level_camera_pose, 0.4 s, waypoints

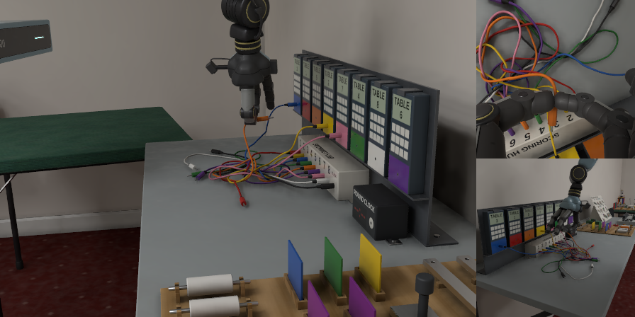R 30 276 1351, 5 97 25, 19 -26 95, 0, tips 0 -13 158, 30 95 176, 0 7 161, -30 95 176. Base. Camera 411, -1 27 96, 100 3 0
R508569588505597525519474595000t500500500i500500500m500500500r500500500 B500500500

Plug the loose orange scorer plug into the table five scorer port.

R517571606497595530491470595000t500519486m500470476
